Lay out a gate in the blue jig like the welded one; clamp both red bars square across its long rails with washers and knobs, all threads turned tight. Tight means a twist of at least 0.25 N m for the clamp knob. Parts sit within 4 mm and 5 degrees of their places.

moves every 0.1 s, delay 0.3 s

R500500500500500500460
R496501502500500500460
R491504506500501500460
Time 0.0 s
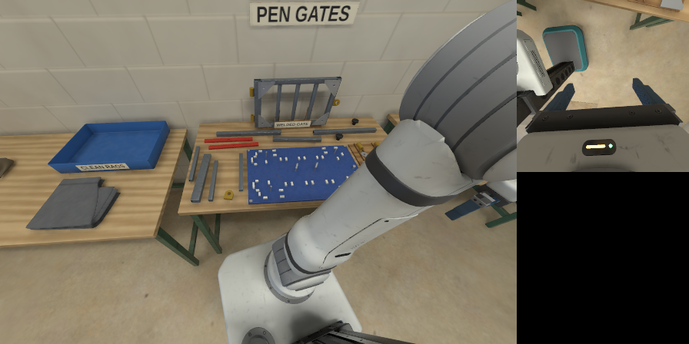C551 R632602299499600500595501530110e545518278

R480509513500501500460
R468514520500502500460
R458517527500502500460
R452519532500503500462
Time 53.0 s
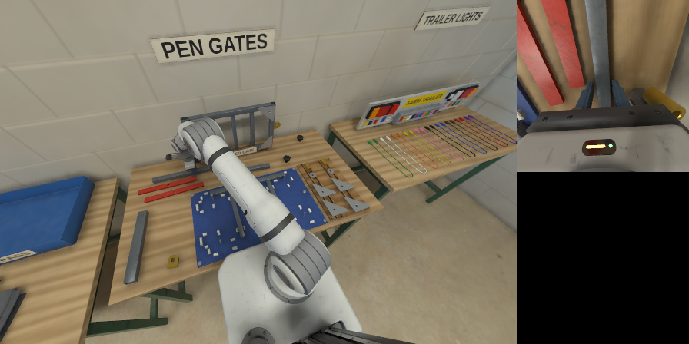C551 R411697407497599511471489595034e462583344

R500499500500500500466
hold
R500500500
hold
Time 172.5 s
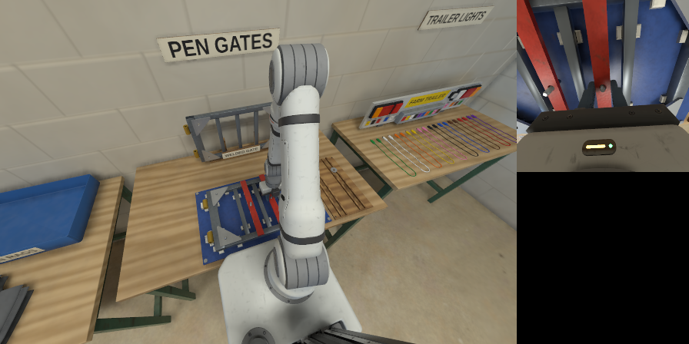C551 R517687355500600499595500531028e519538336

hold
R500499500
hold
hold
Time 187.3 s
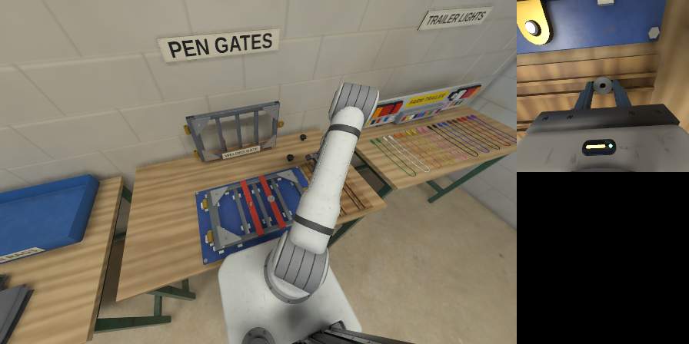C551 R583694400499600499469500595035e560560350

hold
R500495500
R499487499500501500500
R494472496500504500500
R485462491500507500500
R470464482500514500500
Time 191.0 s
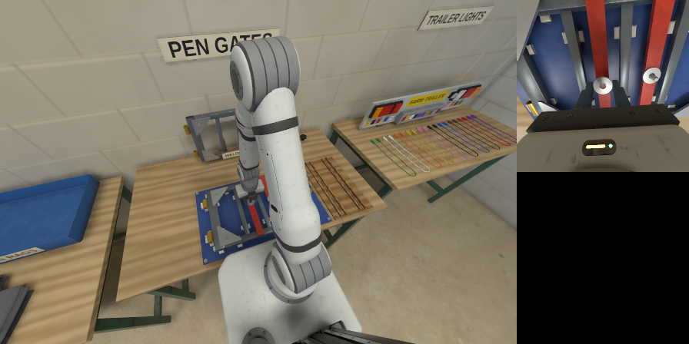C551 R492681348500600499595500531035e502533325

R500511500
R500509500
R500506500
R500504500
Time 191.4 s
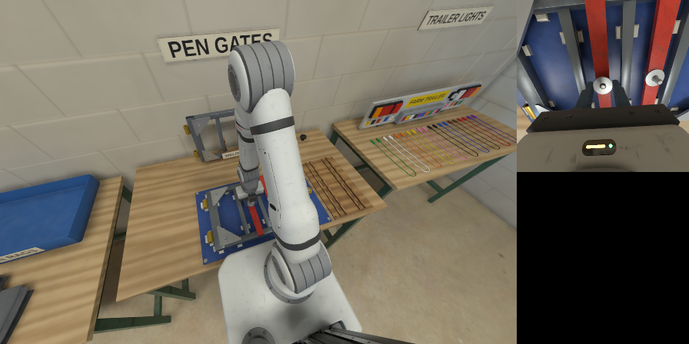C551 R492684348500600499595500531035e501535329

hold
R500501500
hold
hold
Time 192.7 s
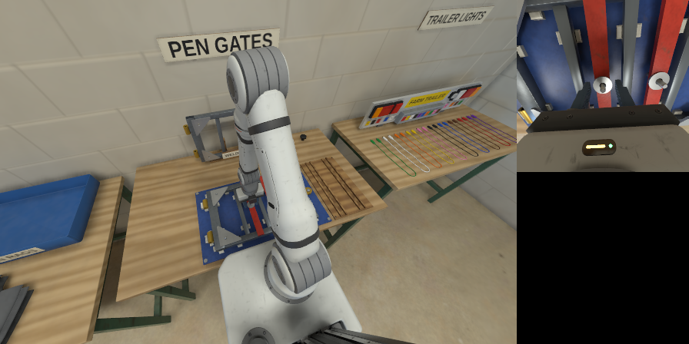C551 R492685347500600499595500531045e501536329

R532487547500488500500
R536495552500486500510
R537499554500485500500
R537500554500485500500
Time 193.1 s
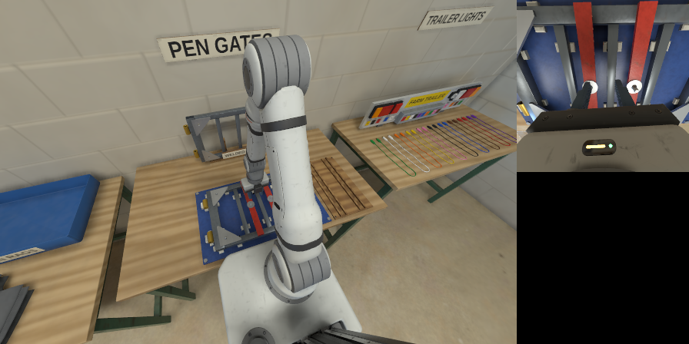C551 R501677361500600499591500542045e510532328

R537500554500486499500
R537500554501486499500
R537500554501485500500
R537500554501485500500
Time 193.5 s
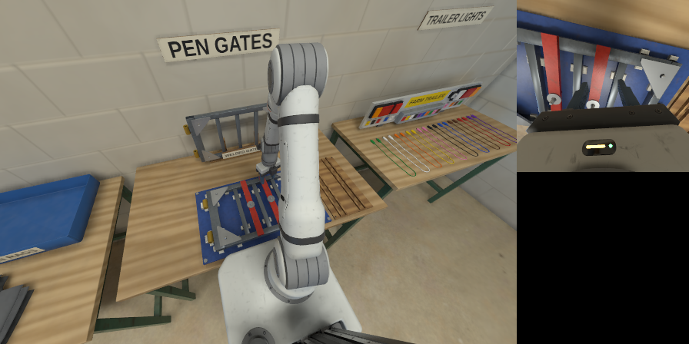C551 R516677383499600498580501560055e520538337

R537500554500486499500
R537501553500486499500
R537501553501486500500
R535502550501486500500
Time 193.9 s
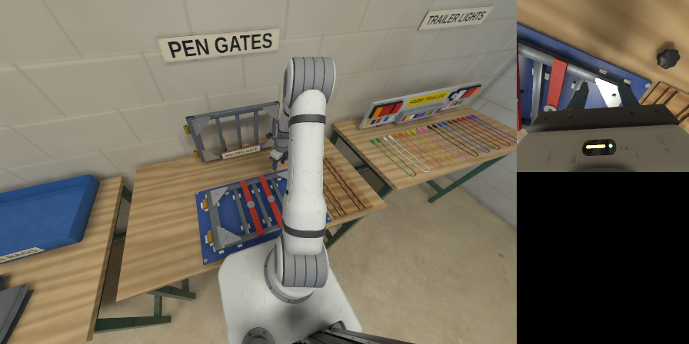C551 R532677405499600499566501575055e529547346

R530504544501488500500
R522508533501491499500
R513509520501495499500
R506507508500498500500
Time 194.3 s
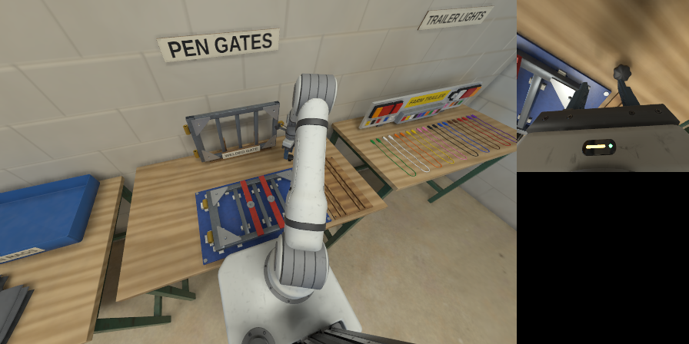C551 R546678426499600499550502587055e537559356

R501503502
R500501500
hold
hold
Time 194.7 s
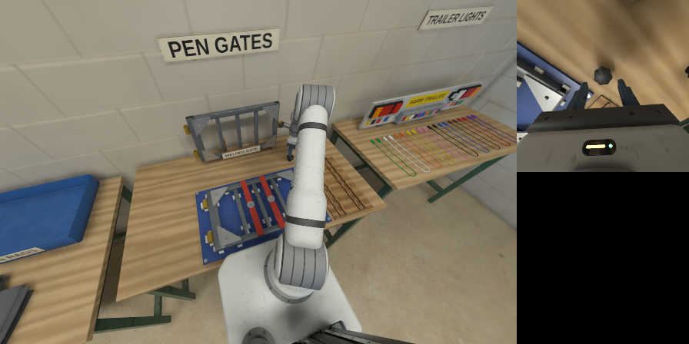C551 R550681431499600499546502589055e539565359

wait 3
R500506500
R500514500
R500524500
R500530500
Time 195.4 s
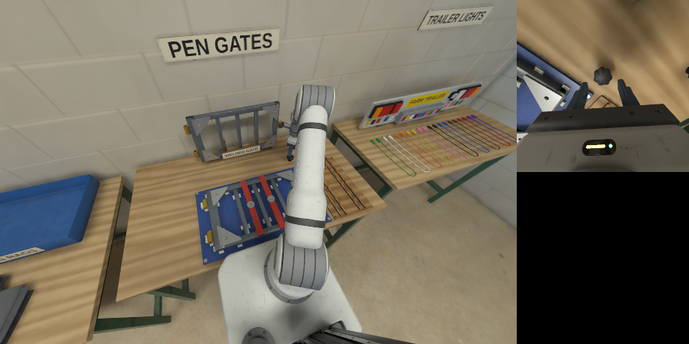C551 R550681431499600499546501589055e539565359

R500526500
R500516500
R500506500
hold
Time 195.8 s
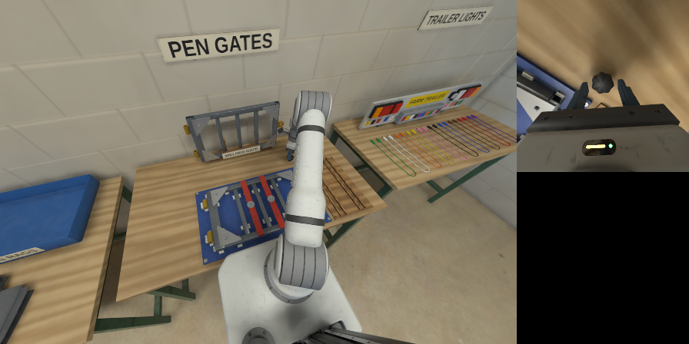C551 R550693431499600499546502589055e539572363

hold
R500500500501500500460
R500500500501500500460
R500500500500500500460
R500500500500500500460
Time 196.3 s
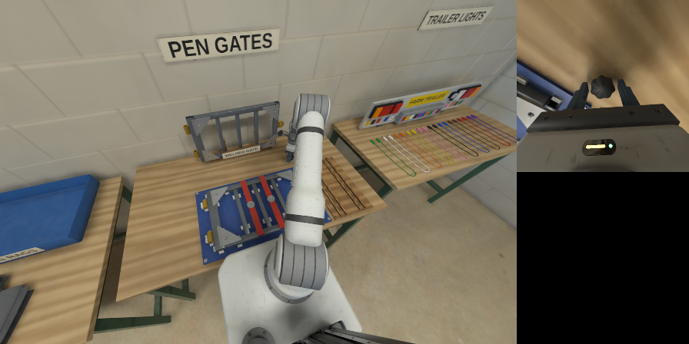C551 R550694431499600499546501589055e539573363

R500500500500500499460
hold
hold
hold
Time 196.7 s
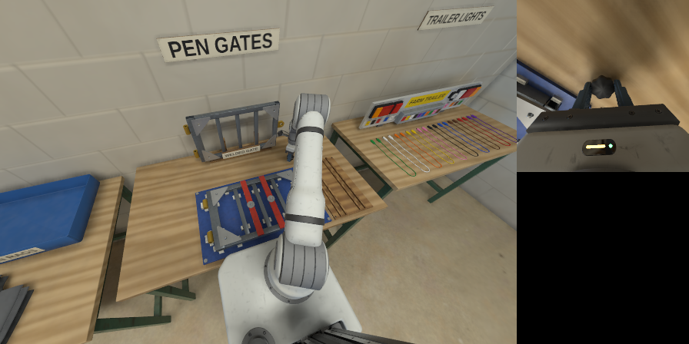C551 R550694431499600500546501589041e539573363

R500493499
R499484499500499500500
R497470496500497500500
R493460489500493501500
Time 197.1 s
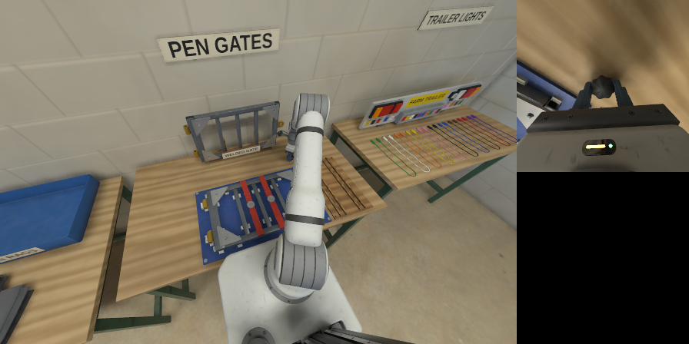C551 R550694431500600499546501589041e539572363

R485457477500483500500
R476463465500473500500
R469477456499466500500
R466490451499463500500
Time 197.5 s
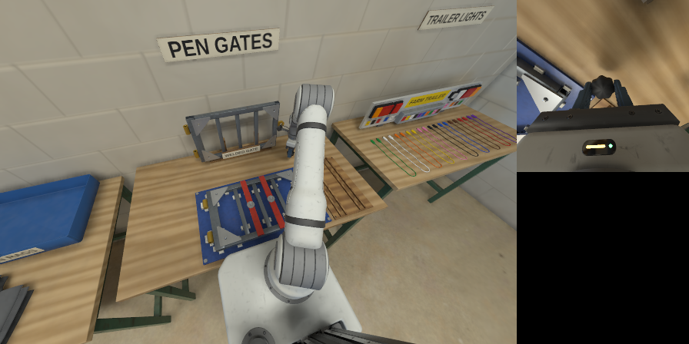C551 R546679426500600500535500594041e537560356

R465498448499461500500
R465499448499461500500
R465499448500461500500
R465500449500461501500
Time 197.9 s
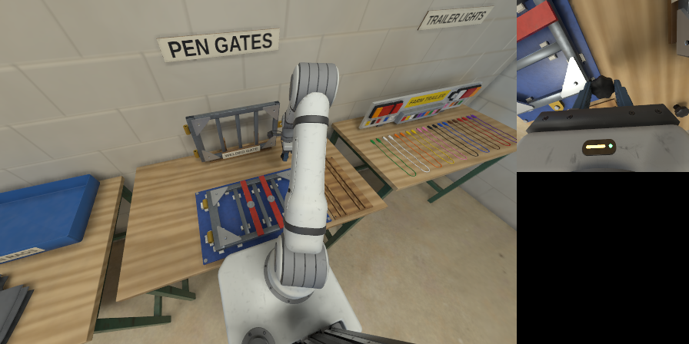C551 R533673407500600500484500599041e529545345

R464500448499461501500
R464500449499461500500
R464499449500461500500
R465499449500461500500
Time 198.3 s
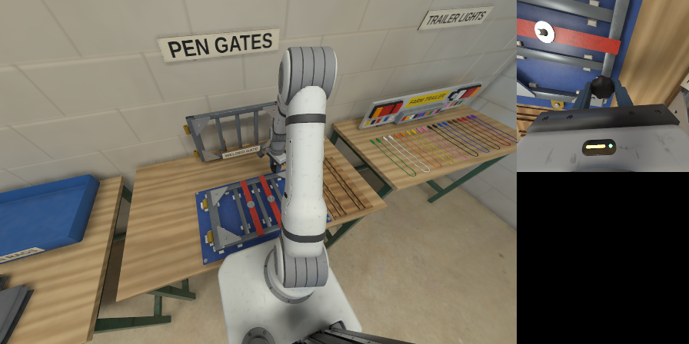C551 R520673388500600500439500579041e524538337

R465500448499461500500
R466501450499462500500
R469501456500466501500
R475502464500472501500
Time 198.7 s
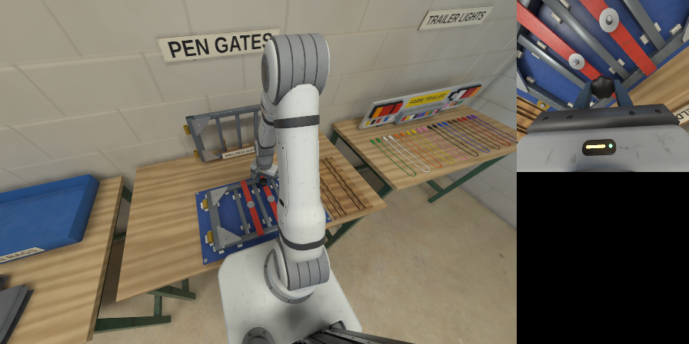C551 R504673364501600500404501528041e513530325

R484503476499481501500
R490503487499490500500
R496502495500496500500
R499501499500499500500
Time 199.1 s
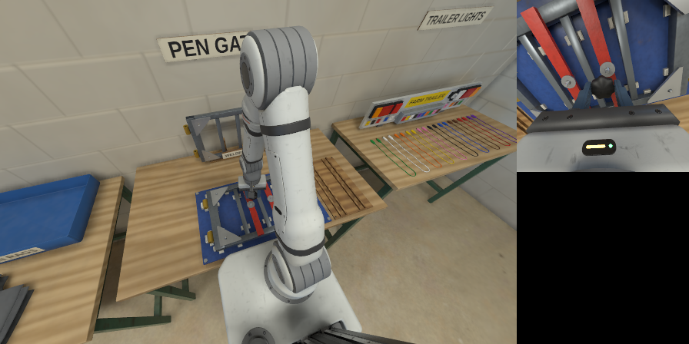C551 R493674349500600500401500487041e507528319

hold
hold
hold
hold
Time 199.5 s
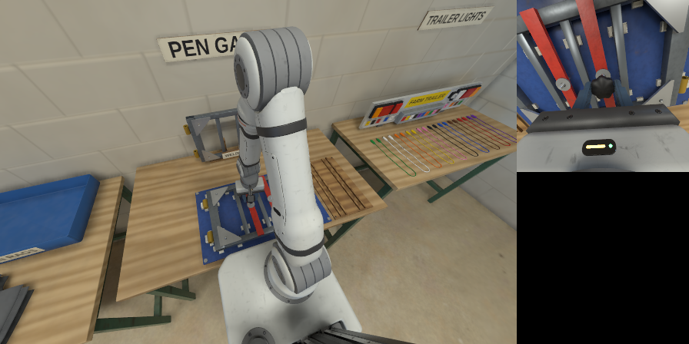C551 R492674348500600499401500483041e505528319

R500499500
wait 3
R500503500
R499505500
R499507500
R500507500
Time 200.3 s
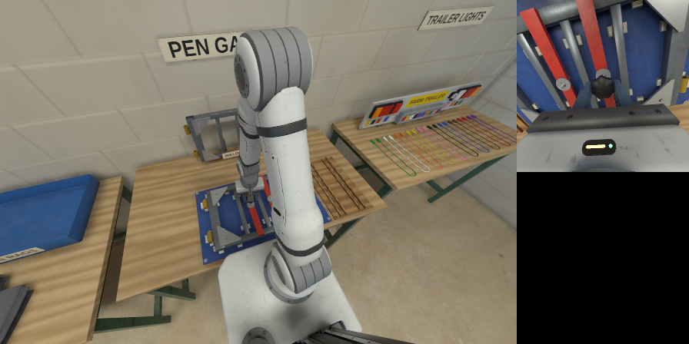C551 R492674348500600499401500483041e505528319

R501508499
R500508500
R500507500
R500506500
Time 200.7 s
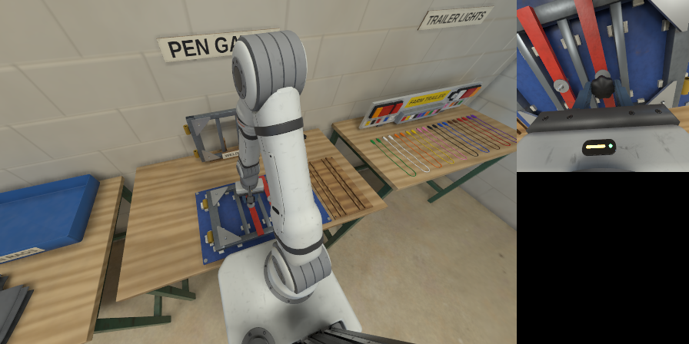C551 R492677348500600499401500483041e504530321

R500504500
R500502500
R500501500
hold
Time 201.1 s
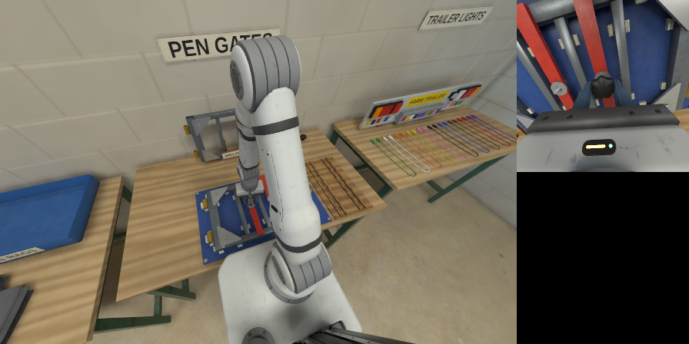C551 R492680348500600499401500483041e503532324

hold
R500501500500525500500
R500501500500549500500
R500501500500561500500
R500501500500563500500
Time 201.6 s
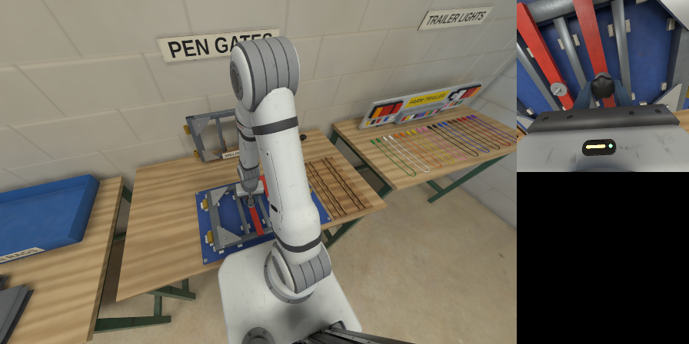C551 R492680348500600499401500486041e503532324

R500501500500563500500
R500501500500563500500
R500501500500563500500
R500501500500563500500
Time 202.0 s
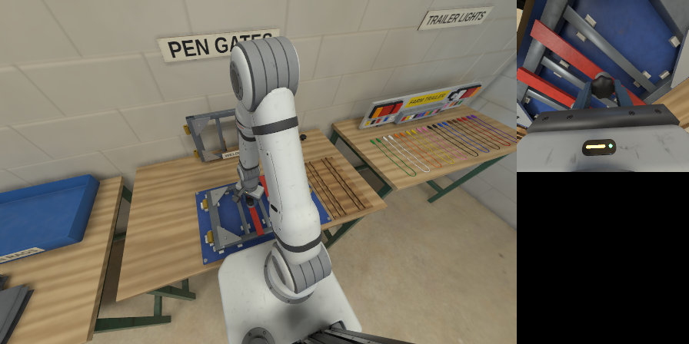C551 R492680348500600500425501566041e503532324

R500501500500563500500
R500501500500563500500
R500501500500563500500
R500501500500563500500
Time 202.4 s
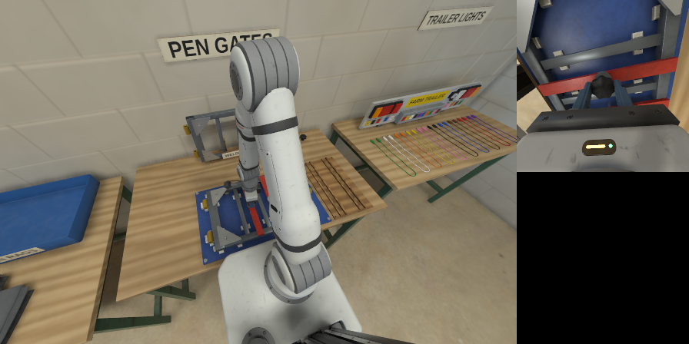C551 R492680348500600499503501600041e503532324

R499501500500563500500
R499501500500563500500
R499501500500563500500
R500501500500563500500
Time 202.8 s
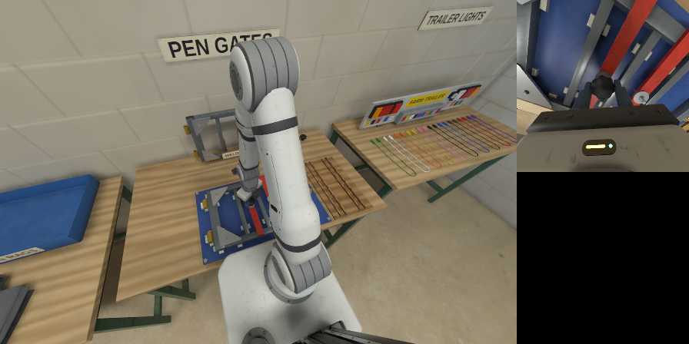C551 R492681348500600499580500560041e503532325

R500501500500563500500
R500501500500563500500
R500501500500563500500
R500501500500563500500
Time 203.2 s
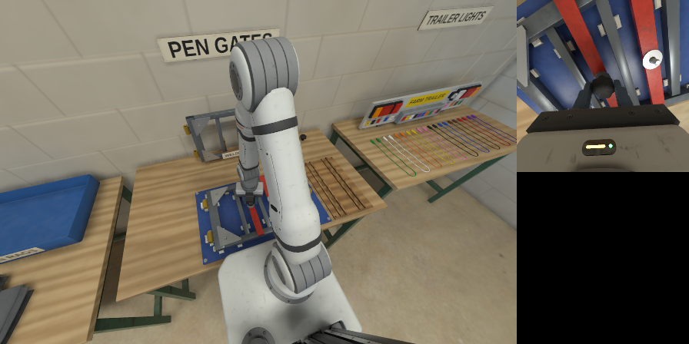C551 R492681348500600499599500487041e503532325

R500501500500563500500
R500501500500563500500
R500500500500563500500
R500500500500563500500
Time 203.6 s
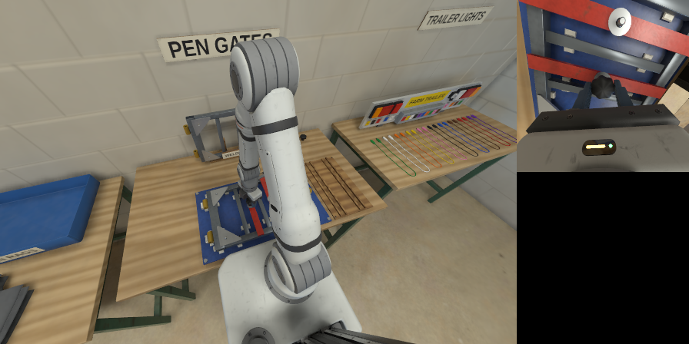C551 R492681348500600499543499410041e503532325

R500500500500563500500
R500500500500559500500
R500500500500538500500
R500500500500515500500
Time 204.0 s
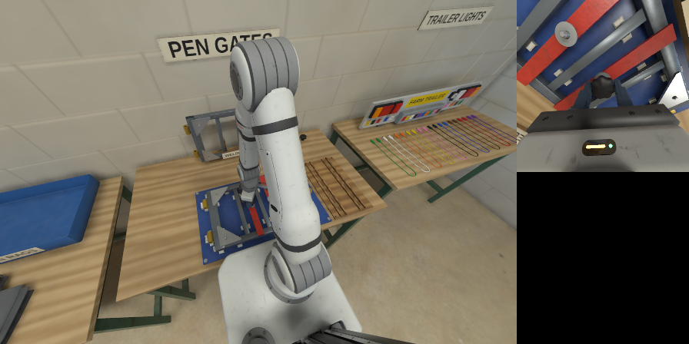C551 R492681348500600499456499410041e503532325

hold
hold
R500500500500500500511
hold
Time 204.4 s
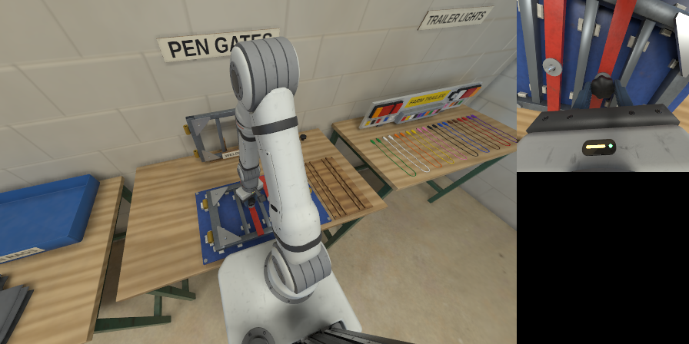C551 R492681348500600499421500438041e503532325

hold
hold
R500500500500496500500
R500500500500475500500
R500500500500453500500
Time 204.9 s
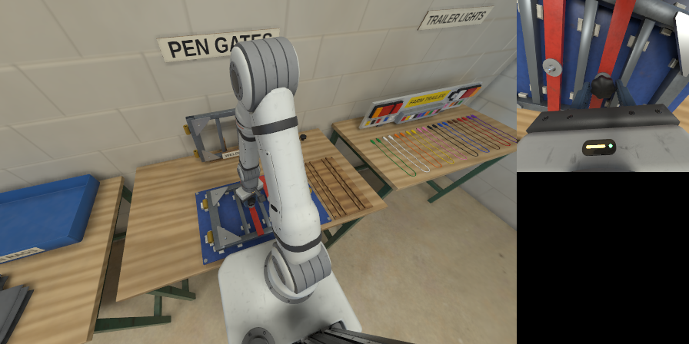C551 R492681348500600499421500438052e503532325

R500499500500441500500
R500499500500438500500
R500500500500437500500
R500500500500438500500
